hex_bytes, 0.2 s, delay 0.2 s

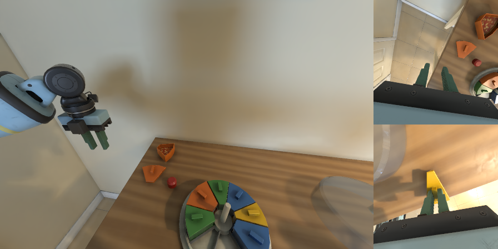R 648 419 -54, 1 100 0, 94 -1 -35, 11. L -291 277 315, 0 100 0, 100 0 -1, 31. Base. Camera 476, 0 53 85, 100 0 0

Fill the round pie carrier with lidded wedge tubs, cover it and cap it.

8007FD818800800800FFF800800800800800800B88800800800
